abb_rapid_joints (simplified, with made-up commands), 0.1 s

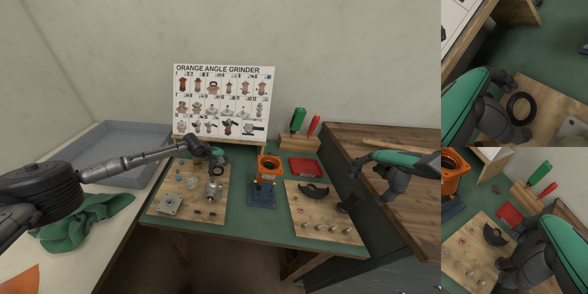R joints 74 115 -64 138 82 -51 30, 377 -365 204, -1 0 -100, 100 4 -1, 60, tips 15 9 125, 24 84 125, 6 84 126, -10 40 66, -22 39 59. L joints 78 26 -88 76 62 -44 19, 605 13 17, 0 0 -100, -79 61 1, 71, tips 15 -4 125, 23 -90 125, 6 -90 125, -10 -40 66, -21 -39 60. Torso joints 227. Base. Head 0 31. Camera 153 0 517, 77 0 -64, 0 -100 0
T_ROB_R: MoveAbsJ [73.6,115.1,-64.2,138.4,81.7,-51.4,29.9], v10, fine, tool0;
T_ROB_R: g_MoveTo 59.8;
T_ROB_R: Set_thumb [14.9,9.1,124.5];
T_ROB_R: Set_index [23.7,83.9,125.3];
T_ROB_R: Set_middle [6.1,83.9,125.7];
T_ROB_R: Set_ring [-9.8,40.4,66.1];
T_ROB_R: Set_little [-21.7,39.3,59.4];
T_ROB_L: MoveAbsJ [78.2,26.0,-87.5,76.5,62.1,-44.4,19.4], v10, fine, tool0;
T_ROB_L: g_MoveTo 71.3;
T_ROB_L: Set_thumb [15.1,-4.0,124.6];
T_ROB_L: Set_index [23.4,-90.4,125.4];
T_ROB_L: Set_middle [5.8,-90.3,125.3];
T_ROB_L: Set_ring [-9.7,-40.2,66.2];
T_ROB_L: Set_little [-21.0,-39.3,59.9];
Set_torso [226.9];
Set_base [0.0,0.0,0.0];
Set_head [0.0,31.4];

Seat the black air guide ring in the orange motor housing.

T_ROB_R: g_MoveTo 60.4;
T_ROB_R: Set_thumb [15.0,8.8,124.5];
T_ROB_R: Set_index [23.7,83.8,125.3];
T_ROB_R: Set_middle [6.2,84.0,125.7];
T_ROB_R: Set_ring [-9.8,40.3,65.4];
T_ROB_R: Set_little [-21.5,39.3,59.5];
T_ROB_L: MoveAbsJ [77.7,25.9,-87.6,76.2,61.7,-44.0,19.5], v40, fine, tool0;
T_ROB_L: g_MoveTo 71.6;
T_ROB_L: Set_thumb [15.2,-3.8,124.4];
T_ROB_L: Set_index [23.8,-89.8,125.3];
T_ROB_L: Set_middle [5.8,-90.0,125.3];
T_ROB_L: Set_ring [-10.2,-40.2,66.3];
T_ROB_L: Set_little [-20.6,-39.3,60.0];
Set_base [0.0,0.2,0.0];
